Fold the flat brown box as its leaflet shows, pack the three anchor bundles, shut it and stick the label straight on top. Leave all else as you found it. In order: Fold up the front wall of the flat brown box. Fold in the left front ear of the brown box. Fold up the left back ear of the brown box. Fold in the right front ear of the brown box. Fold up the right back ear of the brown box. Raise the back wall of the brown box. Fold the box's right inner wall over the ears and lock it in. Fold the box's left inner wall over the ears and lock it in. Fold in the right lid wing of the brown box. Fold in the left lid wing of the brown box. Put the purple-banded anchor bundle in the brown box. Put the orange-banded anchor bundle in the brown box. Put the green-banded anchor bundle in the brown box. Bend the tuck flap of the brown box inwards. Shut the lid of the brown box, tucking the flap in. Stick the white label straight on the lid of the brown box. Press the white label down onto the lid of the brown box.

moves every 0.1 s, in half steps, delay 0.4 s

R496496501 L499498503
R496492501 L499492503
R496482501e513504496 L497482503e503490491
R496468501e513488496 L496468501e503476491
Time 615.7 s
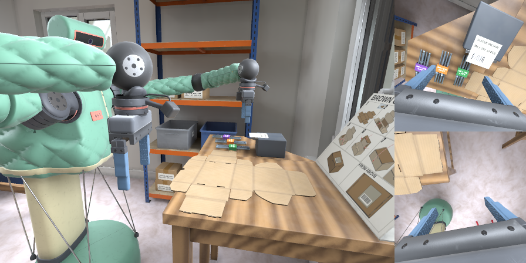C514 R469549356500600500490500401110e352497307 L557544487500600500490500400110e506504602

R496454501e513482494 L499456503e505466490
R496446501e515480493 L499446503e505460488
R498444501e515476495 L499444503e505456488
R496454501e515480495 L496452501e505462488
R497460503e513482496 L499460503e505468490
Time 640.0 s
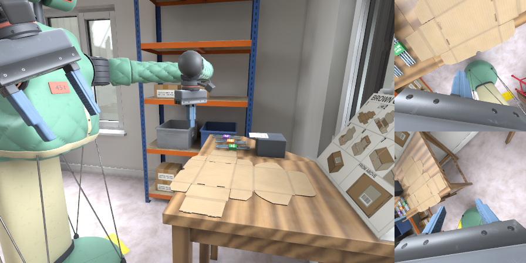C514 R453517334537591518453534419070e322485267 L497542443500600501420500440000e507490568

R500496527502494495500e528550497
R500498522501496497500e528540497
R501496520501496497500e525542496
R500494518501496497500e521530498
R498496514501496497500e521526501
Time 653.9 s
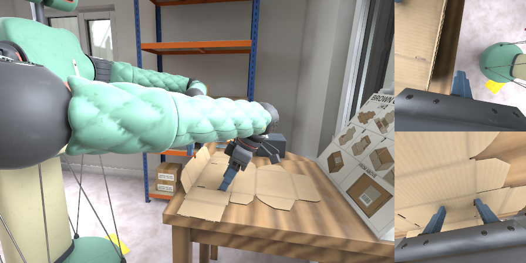C514 R522575397460591511473500404070e449507309 L498572448492596473404500528000e495512588

L541498449
L522498434
L498498436e532508436
L481496447e525502449
L470496459
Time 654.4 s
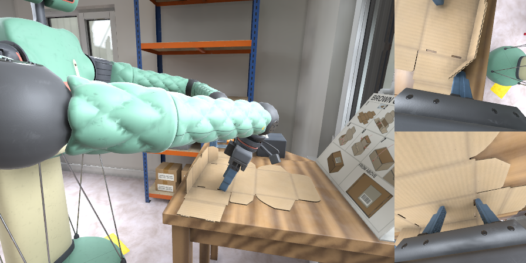C514 R522575397460591511473500404070e449507308 L519574447489594467404500530000e496513587

L463498472
L464498483
L476496492501494502500
L497484499506460515500
L519466506508422528500
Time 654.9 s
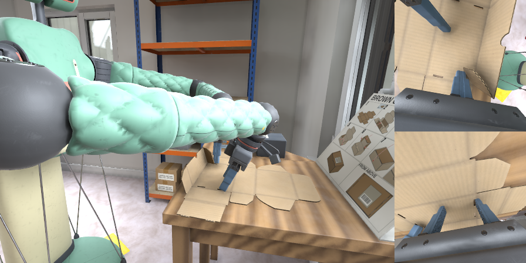C514 R522575397460591511473500404070e449507308 L518574432490594467404500529000e502513574

L527446513509406531500e500484504
L526432516510404533500e502470508
L519430515509404536500e502472504
L516440514512406532500e503476501
L543466523522426516500e511470483
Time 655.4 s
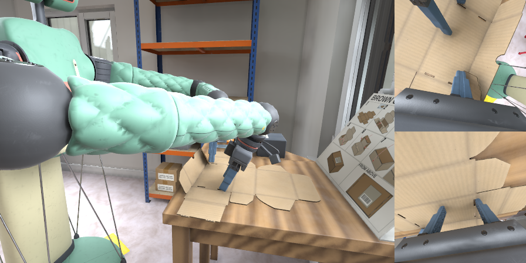C514 R522575397460591511473500404070e449507308 L516570430490594467401489499000e503513573

L577492535535444502500e519464468
L590508539538454496500e523464457
L589514537536460495500
L576532530528472497500
L563550522519482497500
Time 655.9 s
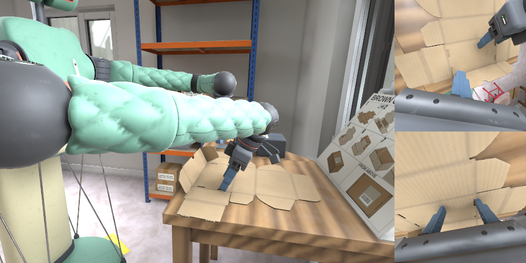C514 R522575397460591511473500404070e449507308 L524555435493596472441473424000e504504574

L543556514510492497500
L525546505
L512524501
L502506499
hold
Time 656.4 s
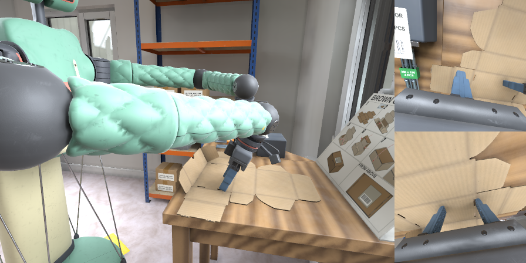C514 R522575397460591511473500404070e449507308 L547563444500600498470498405000e508499565

hold
L497514499
L497530499e503516487
L498532501e503518487
L499524498e503518487
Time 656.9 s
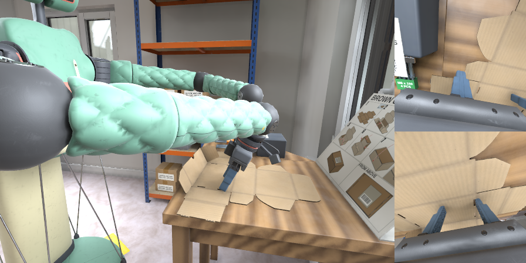C514 R522575397460591511473500404070e449507308 L550569445501600500470500404000e508502564

L495514491e506512481
L494500483
L494494488
L494490489
L494482489
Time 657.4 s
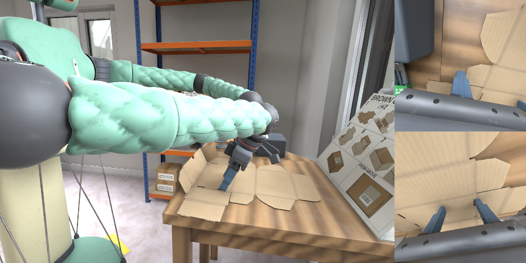C514 R522575397460591511473500404070e449507308 L550576445501600500470500405000e508505564

L493476486498500501500
L492470480496500502500
L489468474494500501500
L487468466488500504500
L484472456483500506500
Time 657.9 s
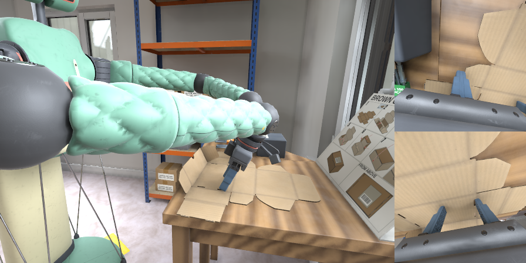C514 R522575397460591511473500404069e449507308 L550575444501600501471501404000e509504562

L482482448480500506500
L481494447480500506500
L481498447480500506500e503526480
L483510450480500506500e503526480
L485522454486500503500
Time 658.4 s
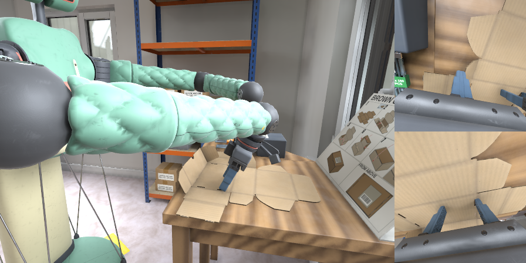C514 R522575397460591511473500404069e449507308 L548566438498600494471494404000e509503561

L487530462492500502500
L490532472
L493530481
L495520491
L496510497
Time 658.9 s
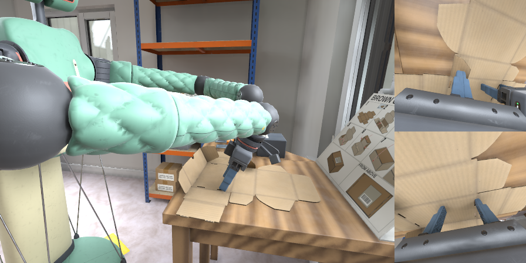C514 R522575397460591511474500404069e449507308 L544569424494597478472477407000e510508557

L498494505
L503474514
L508460528
L510458542
L511472548e492488529
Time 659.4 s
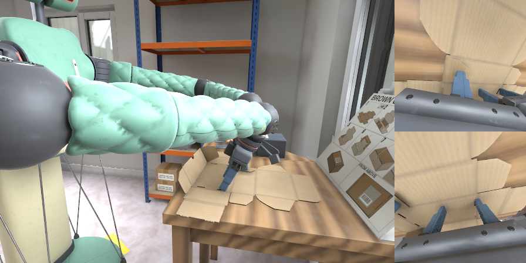C514 R522575397460591511474500404069e449507308 L543574420494597477472476407000e510512554

R492516502 L513488547e491492527
R491504500 L512500541
R491492500 L507502530504500498500
R493476499 L502472512527500491500
R496464500 L498440496546500485500
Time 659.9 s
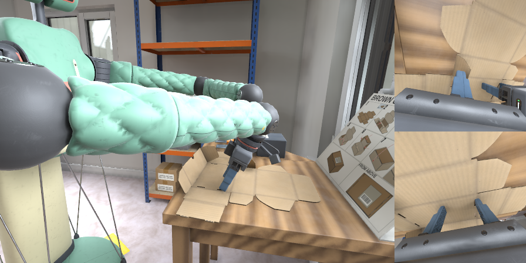C514 R522575397460591511474500404069e449507308 L545567428493597477472476407000e509508561

R496474497 L496446488535500489500
L497478495514500497500
hold
hold
hold
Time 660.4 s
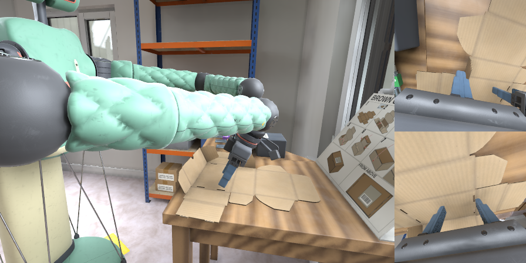C514 R521571397459591511474500404070e448505307 L548562435499600494471494405000e510500558

hold
R497496499 L495498498
hold
hold
hold
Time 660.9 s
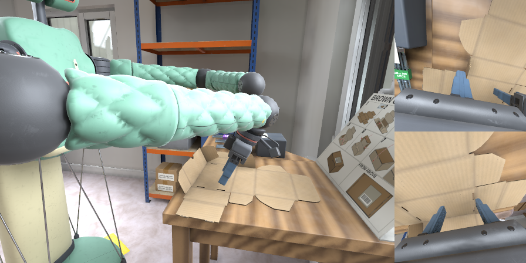C514 R521570397459591511474500403070e449505308 L548559434500600500471500404000e511498556

R496468493497502490460 L480494492498500496540
R493438481493504479460 L460486484498500492540e503496489
R474426471492506471460 L447480480497500490540e503492489
R449438468492504468460 L442480478496500488540
R431458466492502471500 L437484474494500485500
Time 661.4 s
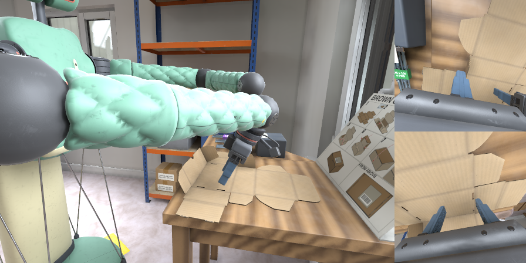C514 R521570397460591511474500404070e449505308 L547560434500600500471500404000e511498555

R416482469493500474500e431484445 L437492474495500482500
R409492477497500477500 L438500476495500482500
R406494488501502477500 L439508478494500483500e504508482
R410498517513502482500 L456528484495500487500
R416508543524500485500 L471550492497500490500
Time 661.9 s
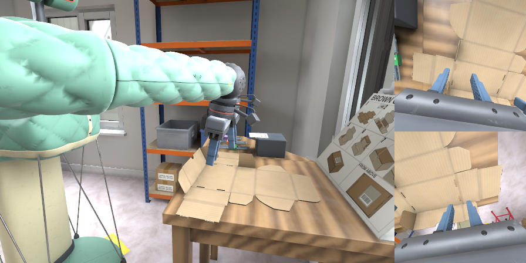C514 R509555388486599505471500404030e434495293 L532556428512599496471500404050e511496556

R431534549526500489500 L485562497
R450552544521500493500 L496558500
R474560527512500498500 L501548502e500526496
R492556511 L499536503
R496546502 L499524503
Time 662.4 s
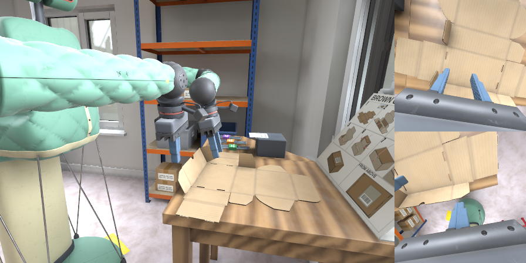C514 R485556391506599515471516406000e413496280 L520564423525596492471500404050e512499553

R498532501 L499516503
R498516501 L498512501
R499502503 L496512502
Re505500502 L496514502
hold
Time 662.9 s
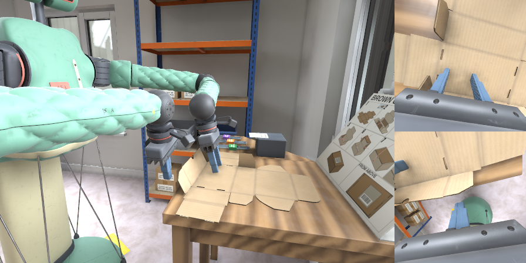C514 R480571396507597523471524407000e408506278 L520575423525596492471500404050e512505552

hold
hold
hold
hold
R500496504
hold
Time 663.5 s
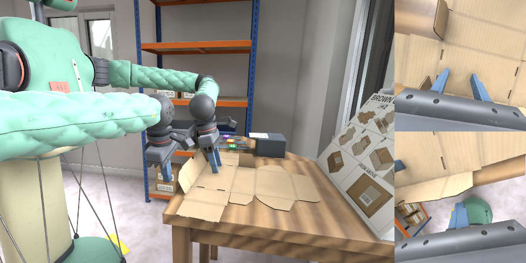C514 R480572396507597523471524407000e408507278 L520575423526596492471500404050e512506552

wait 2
R527502482512500496500
R554506461521502493500
R557508450515502494500e471508488
R551504455505500497500e497498499
R558500472
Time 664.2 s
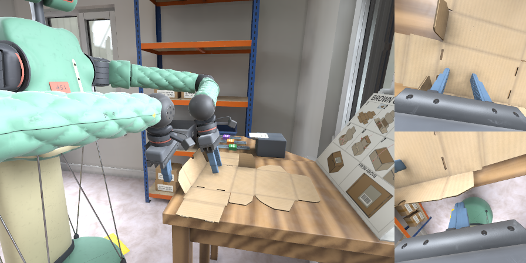C514 R481572396508597524472525408000e408507278 L520575423526596492471500404050e512506552

R563500492
R562498520
R555498541
R536496553
R516496557e551506530
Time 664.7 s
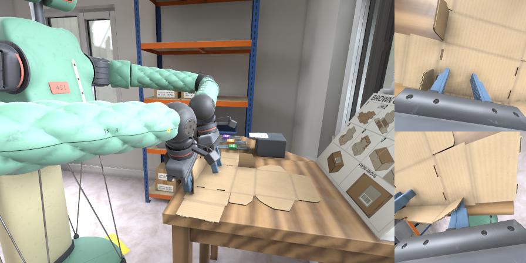C514 R497574385510594533472535411000e404509276 L520575423526596492471500404050e512506552

R497496551e535502520
R485496546
R481498532
R485496519
R498484501
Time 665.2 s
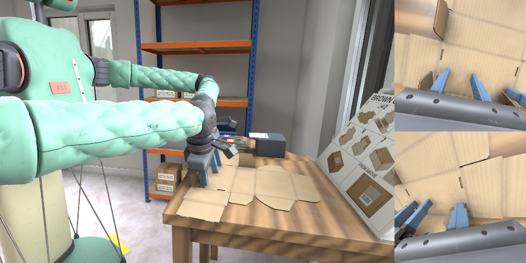C514 R507574396510594533472534410000e418510284 L520575423526596492471500404050e512506552

R512466485
R514446475
R512432471
R507430478e497468495
R506440481498500501500
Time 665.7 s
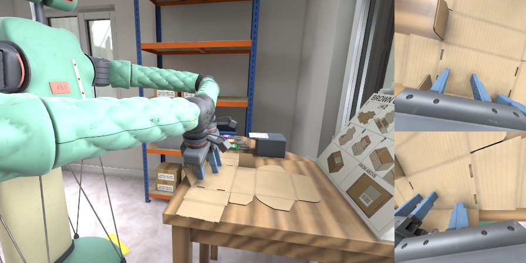C514 R505572401511594533472534411000e421510285 L520575423526596492471500404050e512506552

R523464457485500506500
R542492429469500509500
R552506417461500511500
R552514417463500512500e547472530
R546532431473500509500
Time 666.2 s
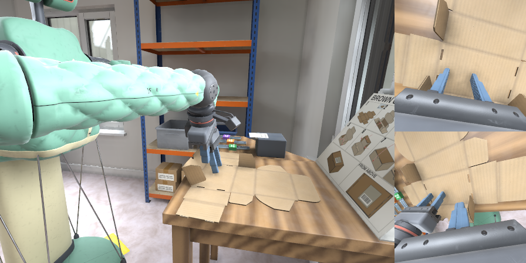C514 R509556394510595531471533410000e418502283 L520575423526596492471500404050e512506552

R540552446482500505500
R527556466
R518544479
R509524491
hold
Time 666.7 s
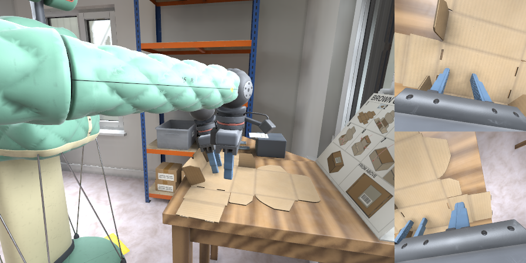C514 R522561373500600503470503405000e426495288 L520575423526596492471500404050e512505552

R499498503
hold
hold
hold
R500512500
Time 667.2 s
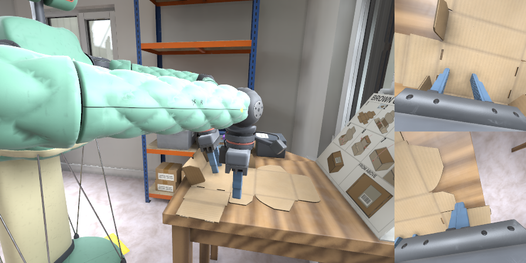C514 R526570368500600501470501405000e428499289 L520575423526596492471500404050e512505552

R502528499
R502532499e512516510
R501524502500498500500
R503512510
R504502516
R503494514
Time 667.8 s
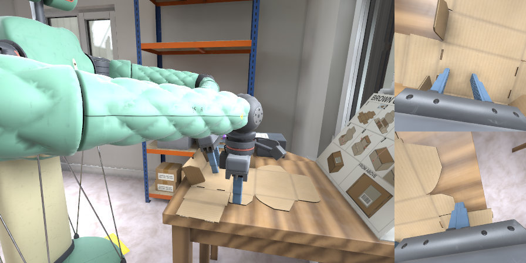C514 R526574368500600501470501405000e428501289 L520575423526596492471500404050e512505552

R502490512
R500482513
R501476515
R501470520
R504468525505500497500 L498514501
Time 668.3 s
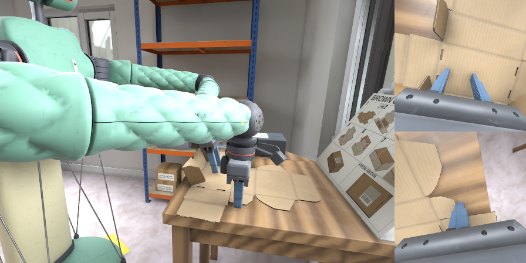C514 R527576369500600500470500404000e430502290 L520575423526596492471500404050e512506552

R507466535512500496500
R509470543516500496500
R511482553520500494500e512514510
R513496556520500494500e516520514
R515504555520500494500e513524511
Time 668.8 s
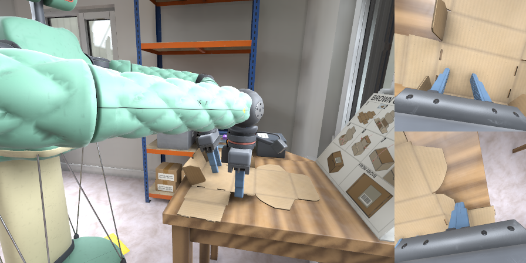C514 R528569372501600501470502405000e431500291 L520575423526596493471500404049e512506552

R514510553520500494500
R513522547515500494500 L498514501500502500500
R511528539
R506532529
R503530519
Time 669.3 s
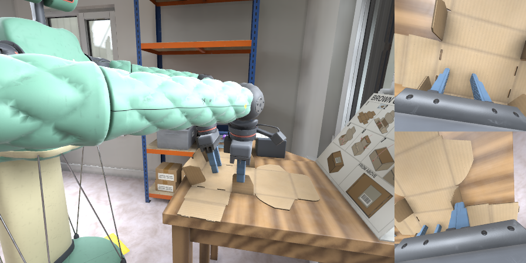C514 R532567385506598518471519406000e433502293 L520575423525596492471500404049e512506552

R500522509 L498514501
hold
R496492497
R494472488
R490460472e486484487
